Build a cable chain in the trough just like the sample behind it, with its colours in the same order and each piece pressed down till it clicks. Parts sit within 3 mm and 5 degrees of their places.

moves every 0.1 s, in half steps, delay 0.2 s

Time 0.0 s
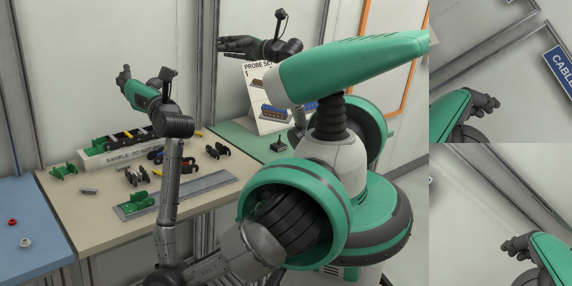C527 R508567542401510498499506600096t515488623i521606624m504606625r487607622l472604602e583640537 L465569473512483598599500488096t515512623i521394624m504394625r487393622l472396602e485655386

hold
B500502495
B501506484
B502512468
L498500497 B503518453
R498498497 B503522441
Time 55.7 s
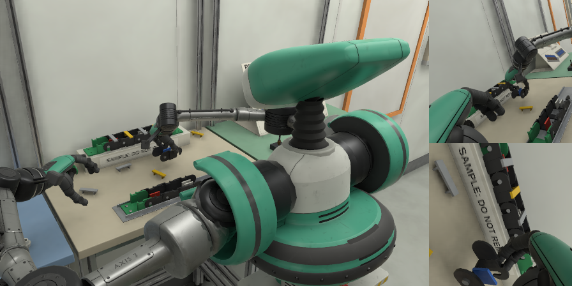C527 R470653536532584543421499561048t515515624i523578625m506577625r490542557l478540552e559610510 L430633443544580540495547412072t515497624i524410626m506410626r490459566l479460559e451611334

R524490473497440499500
R522492474500440500500
R521492476500440500500
R522494478497440499500
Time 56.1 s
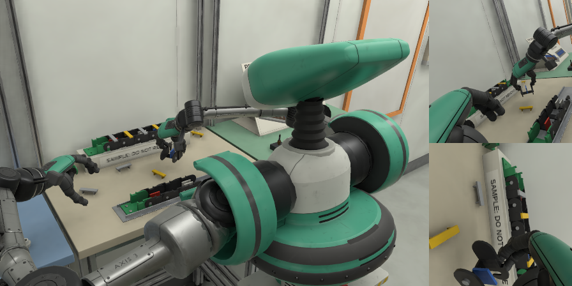C527 R474651531511584553402500521048t515515624i523578625m506577625r490542556l478541551e576609517 L429633443544580540495547412072t515497624i524410626m506410626r490459566l479460559e451611334

R522494478497438499500e569494511
R521494481498438501500e562492508
R521494481498440501500e556494505
R520496482498440501500
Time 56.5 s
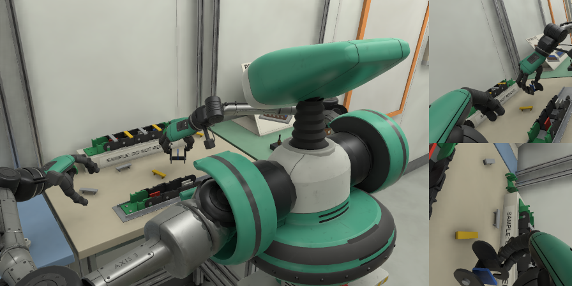C527 R478649526488585552403500477048t515515624i523578625m506577625r490542556l478541551e590608520 L429633443544580540495547412072t515497624i524410626m506410626r490459566l479460559e451611334

R518494483498438501500
R519494485498438501500
R519494485500440500500
R519496485500440500500
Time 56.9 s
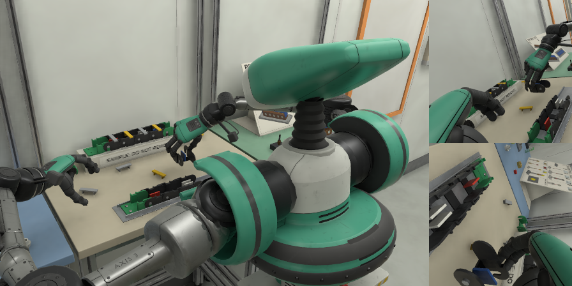C527 R481649522467585542422500438048t515515624i523578625m506577625r490542556l478541551e598609520 L429633443544580540495547412072t515497624i524410626m506410626r490459566l479460559e451611334

R516498484499440498500
R516498484497438499500
R516496484497438499500
R516498484500440500500e469508499
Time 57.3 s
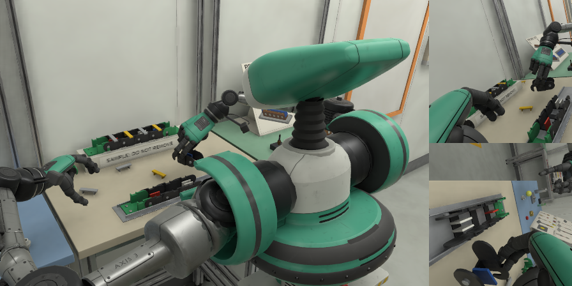C527 R484648518453585524455501411048t515515624i523578625m506577625r490542556l478541551e597613520 L430633443544580540495547412072t515497624i524410626m506410626r490459566l479460559e451611334

R517498481500440500500e465502499
R518498483499438498500e457502497
R517498481499438498500e451500496
R516500479500440500500e451498496
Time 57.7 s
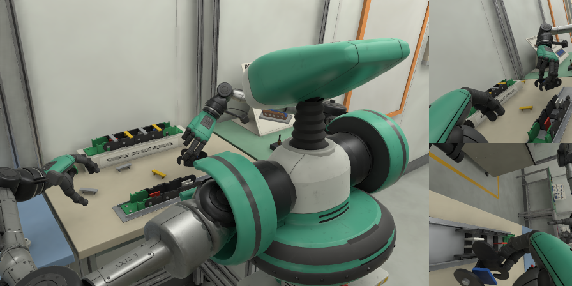C527 R488647513447585502498500400048t515515624i523578625m506577625r490542556l478541551e591614519 L430633443544580540495547412072t515497624i524410626m506410626r490459566l479460559e451611334

R519502477500440500500e453494495
R520504475501442497500
R518504476501448497500
R517508477499458498500
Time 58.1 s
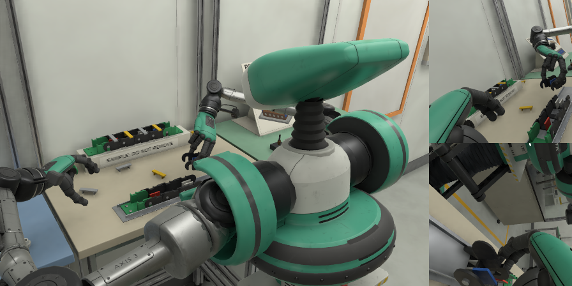C527 R492647508451585479540501408048t515515624i523578625m506577625r490542556l478541551e581613518 L429633443544580540495547412072t515497624i524410626m506410626r490459566l479460559e451611334

R512516481500472500500
R508522486502484499500
R505516493501492497500
hold
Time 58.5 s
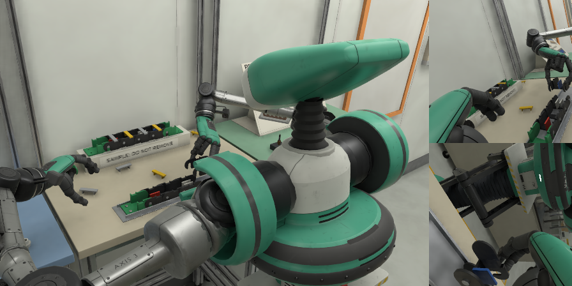C527 R495651503457585469559501420048t515515624i523578625m506577625r490542556l478541551e577615517 L429633443544580540495547412072t515497624i524410626m506410626r490459566l479460559e451611334

hold
hold
R502504503500502500500
R505506504
R505508504
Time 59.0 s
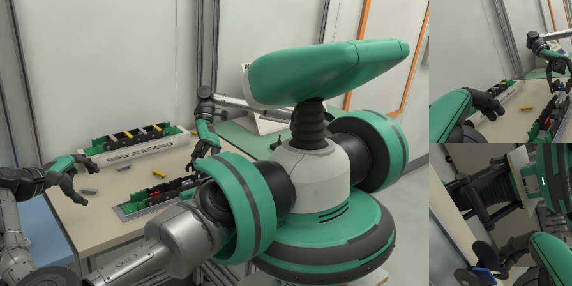C527 R496651503459585469560500420048t515515624i523578625m506577625r490542556l478541551e577615517 L429633443544580540495547412072t515497624i524410626m506410626r490459566l479460559e451611334

R501506502
R500508500
R500512500
R500516500
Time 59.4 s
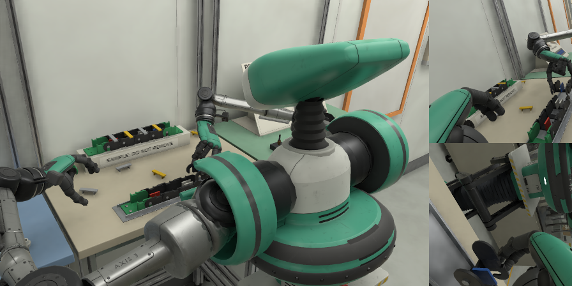C527 R496653504458585469560500420048t515515624i523578625m506577625r490542556l478541551e577616517 L429633443544580540495547412072t515497624i524410626m506410626r490459566l479460559e451611334

R500518500
R500520500
R502520499
R502520499
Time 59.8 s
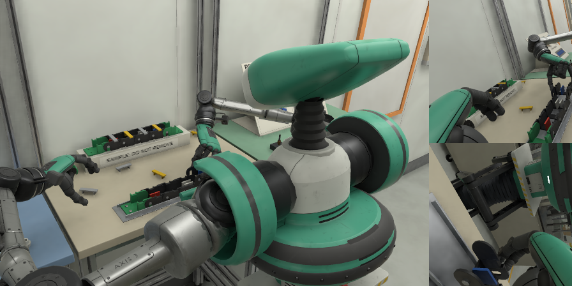C527 R496657504458585469560500420048t515515624i523578625m506577625r490542556l478541551e577618517 L429633443544580540495547412072t515497624i524410626m506410626r490459566l479460559e451611334

R500520500
R500518500e500500500
R500516500
R501512502
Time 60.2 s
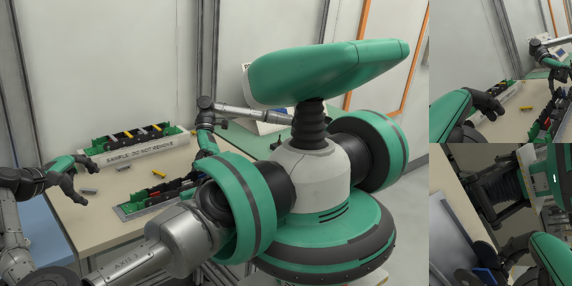C527 R496661504459585469560500420048t515515624i523578625m506577625r490542556l478541551e577619516 L429633443544580540495547412072t515497624i524410626m506410626r490459566l479460559e451611334

R500514500
hold
hold
R500506500
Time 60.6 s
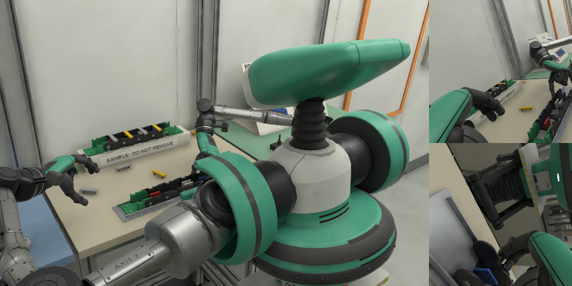C527 R496663504458585469560500420048t514515624i523578625m506577625r490542556l478541551e578619516 L430633443544580540495547412072t515497624i524410626m506410626r490459566l479460559e451611334

R500500500
R500498500
R500494500
hold
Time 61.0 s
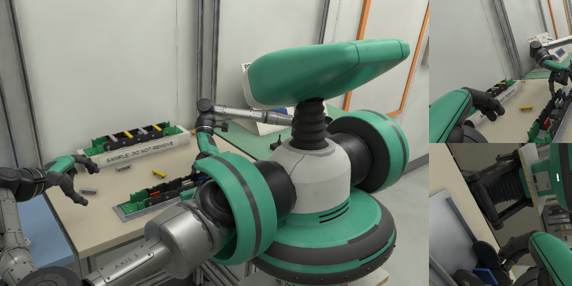C527 R496662504459585469560500420048t515515624i523578625m506577625r490542556l478541551e578619516 L429633443544580540495547412072t515497624i524410626m506410626r490459566l479460559e451611334

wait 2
R500500500t500515498i500493499m500491498
R500502500t499500500i499500500m500499500
R500502500t500499500i500501500m500501500
Rt500499500i500502500m500502500
Rt500499500i500502500m500502500
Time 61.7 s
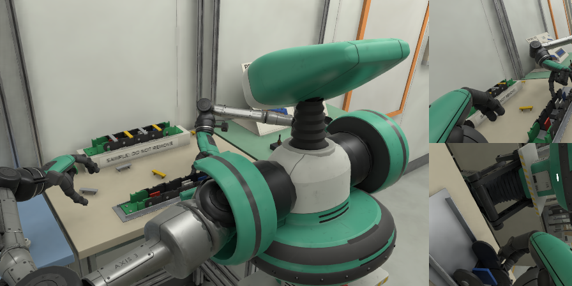C527 R496662504458585469560500420052t515512625i523580625m506579626r490542556l478541551e578619516 L430633443544580540495547412072t515497624i524410626m506410626r490459566l479460559e451611334

R500502500t500498500i500502500m500502500
Rt500493500i500507500m500507500r500500503l500500502
Rt500492500i500508500m500508500r500499504l500499503
Rt500495500r500497504l501498506
R500498500i500502500r500499505 L500500500500498500500t500499500i500501500m500502500
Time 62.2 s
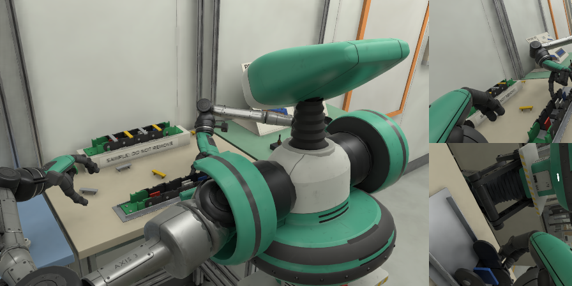C527 R496663504458585469560500420062t515508625i523585626m506585626r490542558l478541552e577619516 L429633443544580540495547412072t515497624i524410626m506410626r490459566l479460559e451611334

R505480504r500499504l500500503 L492502514497490499500t500498500i500501500m500501500
R511458507500502500500r500501503l500500502 L483506531495480499500t501489500i500504500m500505499r500500499l500500499
R523448517500514491500r500500502l500500502 L476510546494466497500t500497500i500503500m500502500r500500501l500500501
R534450527501530481500r500500502 L471514554491456496500t500492500i500504500m500505500r500500499l500501500
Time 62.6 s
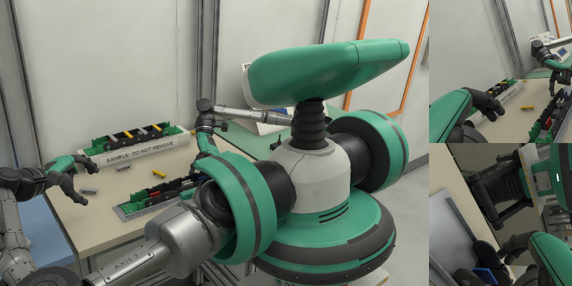C527 R497660504459586469560500420069t515505625i523589625m506589626r490540564l478540558e579618517 L428634445543581541500545411069t515495624i524411626m506411626r490459566l479460559e450610335

R540458534500544472500e542472513 L469514555490448494500t500503500i500500499m500499500r500500501l500500501
R543464535497550470500e545474511 L469512555490442494500i500499500
R538474531495546471500e541482507 L473510550492444493500m500498500
R532480528492542474500e532488504 L479508544494450494500t500502500
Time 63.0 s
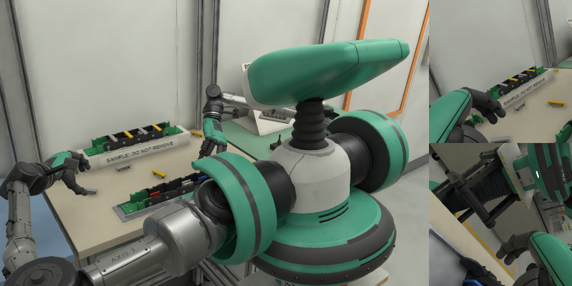C527 R504651511465591479538493408069t515504625i523589625m506589626r490540566l478539559e587613519 L421637456531583547530538413061t515490625i524414625m506414625r490459566l479461559e449607337

R526484525491540475500 L481508539496452493500
R526484525489540476500 L482506538496454493500
R527484524487538477500 L482508538495452491500
R529484527485542478500 L481510539495448491500
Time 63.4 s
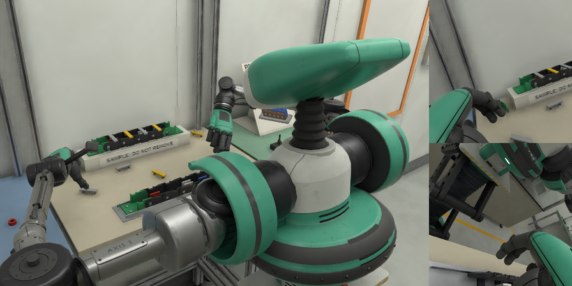C527 R510647516476595482510484402069t515504625i523589625m506589626r490540566l478539559e592611520 L417639464519584551558533426065t515493625i524413626m506413625r490459566l479461560e446605340

R531484531482546476500 L478510542497444490500
R535486533477550476500 L476510546499440489500
R536484535475552480500e551496496 L476510546500436488500e465476592
R539484535472552484500e557492495 L477512548500436488500
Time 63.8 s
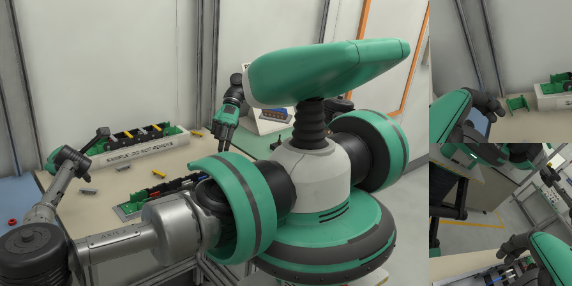C527 R518643522487596476471473408069t515504625i523589625m506589626r490540566l478539559e601611520 L411641474503584554586525455065t515493625i524413626m506413625r490459566l479461560e438602354

R540484537470552485500e557498491 L474510547500436488500
R542486538470552487500e559504487 L477514548502436487500
R546484540467552491500e565506481 L475512549503438489500
R549486541469548495500e564504479 L473516550505438488500
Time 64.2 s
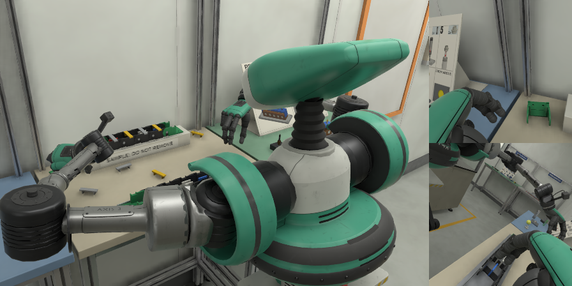C527 R526640529488591461435463433069t515505625i523589625m506589626r490540566l478539559e613610518 L405644484487584552599517498065t515493625i524413626m506413625r490459566l479461560e433597376

R549484541473542497500e559500478 L472516553506438490500
R544486537479532500500e544496484 L472518555507438492500
R538488531487520501500 L469520559508438493500
R526492522 L468524562508442493500
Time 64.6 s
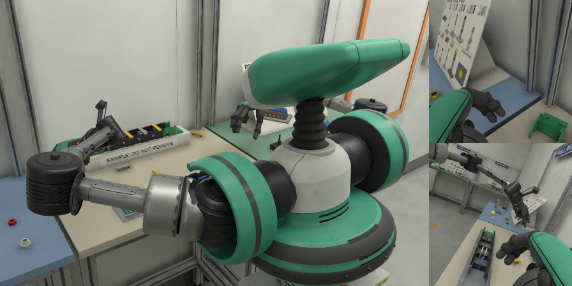C527 R535636537475582449417455467069t515505625i523589625m506589626r490540566l478539559e625610514 L399647494471584547591509541065t515493625i524413626m506413625r490459566l479461560e435597402

R513494511498502501500 L469526559509450495500
L474530547507462496500
L482532533506476499500
L489524518503488501500
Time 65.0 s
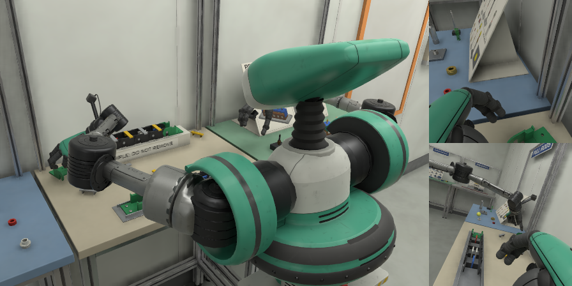C527 R540635541472580447415453475069t515505625i523589625m506589626r490540566l478539559e627610513 L392652507458583538568501573065t515493625i524413626m506413625r490459566l479461560e447604427

L494512506
hold
hold
hold
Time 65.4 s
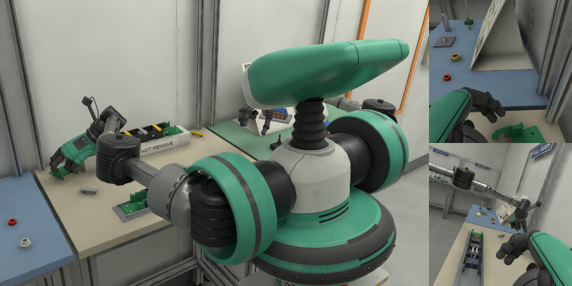C527 R540635541472580447415453474069t515505625i523589625m506589626r490540566l478539559e627610513 L390656510455582536562500578065t515493625i524413626m506413625r490459566l479461560e452607432

hold
L500498500
L500498500500498500500
hold
L502498499500500500500
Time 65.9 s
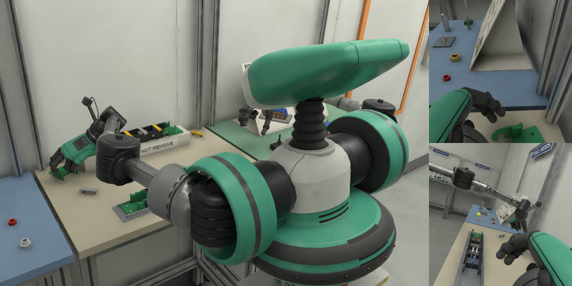C527 R540635541472580447415453474069t515505625i523589625m506589626r490540566l478539559e627610513 L389656510455582536562500578065t515493625i524413626m506413625r490459566l479461560e452607433

hold
hold
L500478500
L500460500
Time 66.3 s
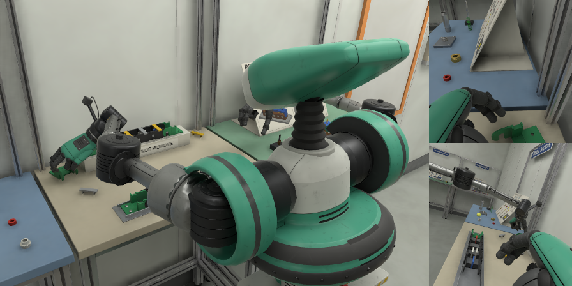C527 R540635541472580447415453474069t515505625i523589625m506589626r490540566l478539559e627610513 L390656510455582536562500578065t515493625i524413626m506413625r490459566l479461560e452607432

hold
L499498498
L499522498
L500534500
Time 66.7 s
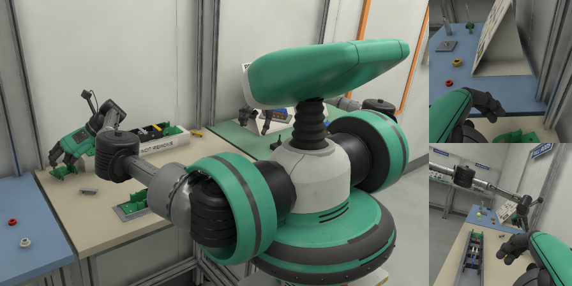C527 R540635541472580447416453474069t515505625i523589625m506589626r490540566l478539559e627610513 L390651510455582536562500578065t515493625i524413626m506413625r490459566l479461560e452605432

L501526502
L500508500
hold
hold
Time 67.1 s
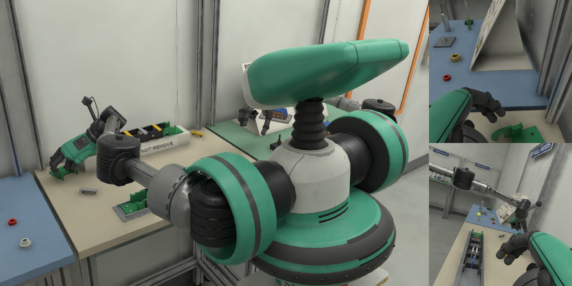C527 R540635541472580447415453474069t515505625i523589625m506589626r490540566l478539559e627610513 L389656510455582536562500578065t515493625i524413626m506413625r490459566l479461560e452607433

hold
L500478500
L500460500e498474497
hold
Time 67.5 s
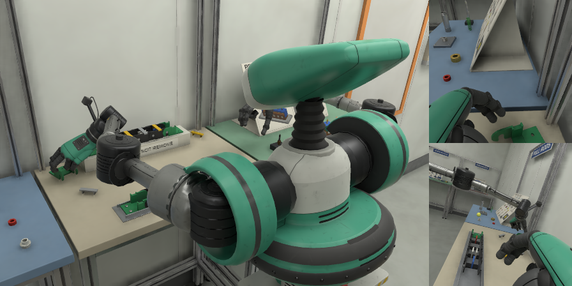C527 R540635541472580447415453474069t515505625i523589625m506589626r490540566l478539559e627610513 L389655510455582535562500578065t515493625i524413626m506413625r490459566l479461560e452607432

L502498499
L502524499
L500532500
L500524500
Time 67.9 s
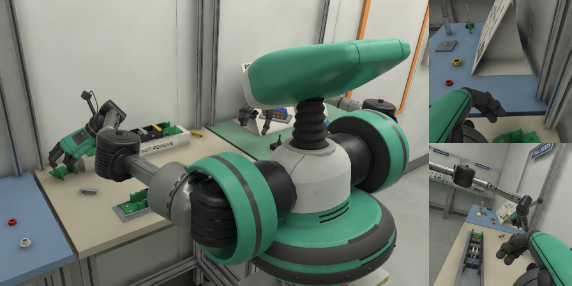C527 R540635541472580447415453474069t515505625i523589625m506589626r490540566l478539559e627610513 L390652510455582536562500578065t515493625i524413626m506413625r490459566l479461560e452605432

hold
hold
hold
L491506508
